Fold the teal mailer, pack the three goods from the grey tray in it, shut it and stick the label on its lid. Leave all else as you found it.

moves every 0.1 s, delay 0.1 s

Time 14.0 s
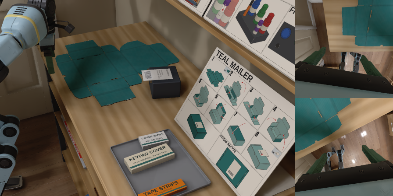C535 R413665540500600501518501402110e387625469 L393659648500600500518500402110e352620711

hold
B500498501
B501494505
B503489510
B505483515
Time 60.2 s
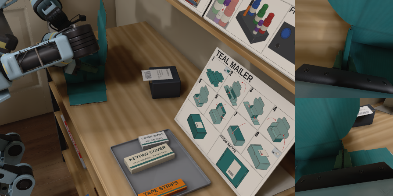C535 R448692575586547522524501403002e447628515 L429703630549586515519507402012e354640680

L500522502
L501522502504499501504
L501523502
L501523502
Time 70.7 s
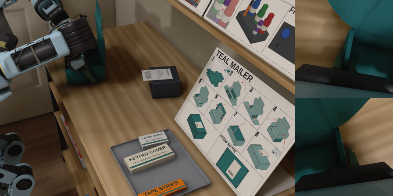C535 R444703573548588505521494402034e446621508 L430703629548587510521500402020e353642680

R499486501504500502535 L496470498496500515500
R492470499500500512500 L485464496495500522500
R484457496496500523500 L476464496494500525500
R475458493494500528500 L470468496494500524500
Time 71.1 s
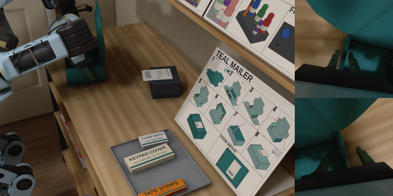C535 R442694573536593507521500402076e446618502 L427690629525597506521500402030e355634678

R470467489494502528500 L465474498495500521500
R477477482496510520500e498496482 L459479506497500513500e482489508
R489486474498519511500e497494476 L455483514e466492515
R499492469499526504500e499502469 L453485518e459495518
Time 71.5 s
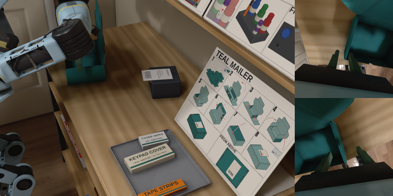C535 R433681566503600500511500401076e445616493 L411679630500600500521500402030e352628678

R507496466500529501500e500510466 L455486519501500500500
R513499464500529500500e498511462 L456488521
R517499463500529499500e497515461 L456488522501501501500
R519498462500530499500e495517460 L455488522502501500500
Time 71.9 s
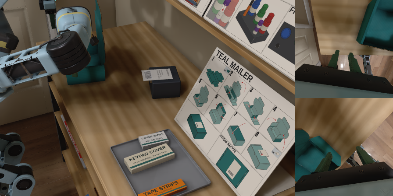C535 R436679551501600500468500405076e444618478 L392673639501600501521501402030e333627686

R521499461500530499500e491513461 L455490521
R524500460500529500500 L455491521
R526500459500529500500e488520462 L454493521499500501500
R528501459500529500500e486519464 L454499521498500501500
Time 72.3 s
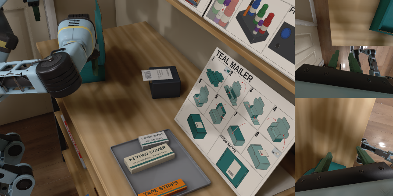C535 R445679534501600500430501429076e440625460 L372668649502600502520502402030e312631689

R529502458500530500500 L457503519498500501500
R530501457500530500500 L473503512
R532502457500529500500 L491501504
R534504457500529500500
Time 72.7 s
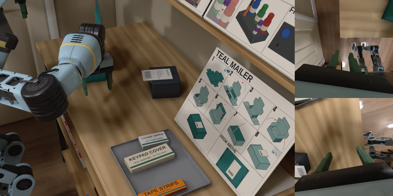C535 R459680512500600500404500472076e432634442 L358669655501600500520500402030e292639688

R534504457500529500500 L500501500500500501500
R533503456500529500500
R533504457500530500500
R534505458500530500500e492503492
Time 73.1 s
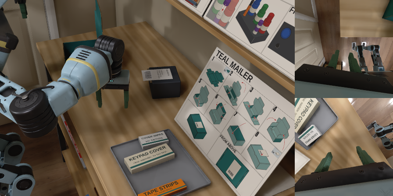C535 R474681493499600501402499517076e426640435 L358669655500600500520500402030e292639688

R534506459500529500500 L501500500
R533506459499529500500
R532507460499529500500
R530507463499529499500
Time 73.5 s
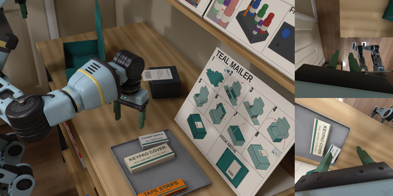C535 R488684474499600501419498558076e425641434 L358669655500600500520500402030e292639688

R528508465499529499500
R526509468499529499500
R522510473499527499500
R513507484499517499500
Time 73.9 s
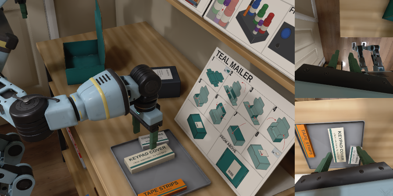C535 R498688460499600500451499587076e427641436 L358669655500600500520500402030e292639688

R505502495
hold
R500499502500500499500
R500500501
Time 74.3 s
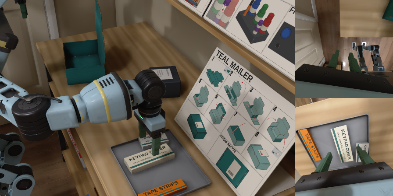C535 R500689458500600500456500590076e427641436 L358669655500600500520500402030e292639688

hold
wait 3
L499499500
hold
hold
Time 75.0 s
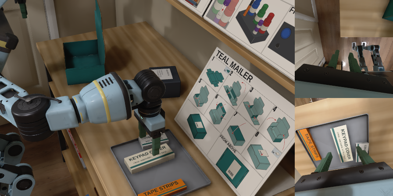C535 R500689458500600500456500590076e427641436 L358669655500600500520500402030e292639688

hold
R501524498500500500495e499511498 Le503504500
R501544496
R500537496
R500516499
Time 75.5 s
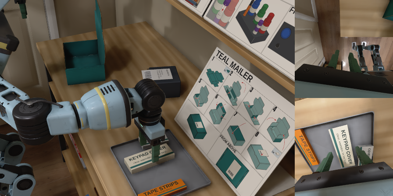C535 R500701457500600500456500590071e427646435 L358669655500600500520500402030e293640688

R499506500500499500500 L500501501
hold
hold
hold
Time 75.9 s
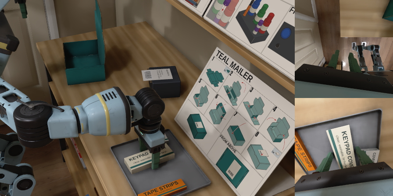C535 R500703457500600500455500589071e427646435 L358669655500600500520500402030e293640688

R500499500500500500478
hold
R500500500
hold
R500501500
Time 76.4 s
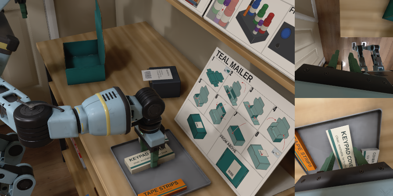C535 R500703457500600500455500589055e427646435 L358669655500600500520500402030e293640688

hold
hold
R498480503501499500500
R493462508501497499500
R482465521502492498500
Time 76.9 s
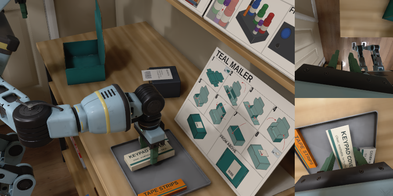C535 R499697458500600501454500589055e426646435 L358669655500600500520500402030e293640688

R472479533504488497500
R468487539504486497500
R468489540504486498500
R468489541504487498500
